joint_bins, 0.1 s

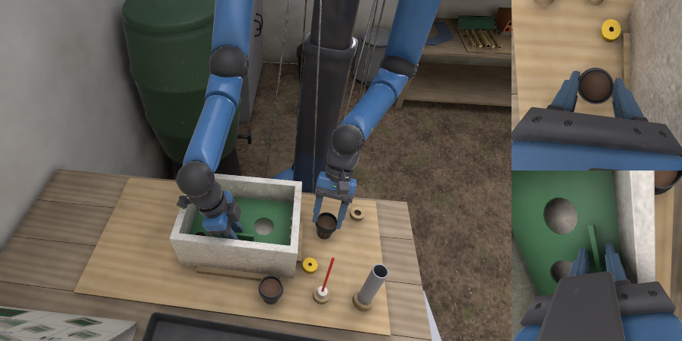R joints -11 32 51 18 -85 -95, 591 -45 97, -8 30 -95, 97 25 0, 28. L joints -14 -14 104 -9 -63 -161, 450 159 78, 49 3 -87, 6 -100 0, 52. Torso joints 823. Base. Camera 968 183 850, -60 -26 -76, -38 93 -2

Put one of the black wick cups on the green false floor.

128 127 133 128 124 129 77 128 128 131 128 125 127 138 128 128 128 128
